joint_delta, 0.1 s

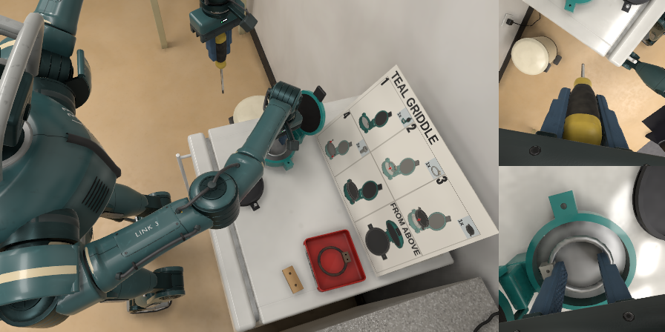R joints 88 -15 -102 37 -82 82 -56, 543 90 891, -1 0 -100, -95 -30 1, 38. L joints 138 48 -121 103 -59 90 160, 425 243 1112, 0 -1 -100, -91 -40 0, 29. Torso joints 375. Base. Camera 328 -354 1743, 14 41 -90, 97 -23 4

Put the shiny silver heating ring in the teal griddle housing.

R497499499499499497500508 L500500500500500500500472 B500500500
